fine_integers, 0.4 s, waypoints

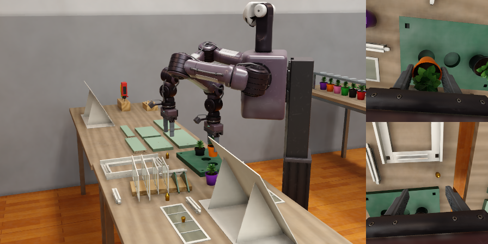R 505 -101 152, 0 0 -100, 58 -81 0, 74. L 273 -42 106, 0 0 -100, 59 -81 0, 54. Base. Camera -29 1832 732, 22 -94 -26, -97 -23 -1
50470,-10070,15195,29893,9604,-1,7374,27319,-4210,10615,-29858,-9648,-11,5398,0,0,0

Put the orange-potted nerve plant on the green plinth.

50480,-10018,15222,29895,9605,-1,7374,27406,-4179,8562,-29887,-9658,-37,5218,-4,5,-2
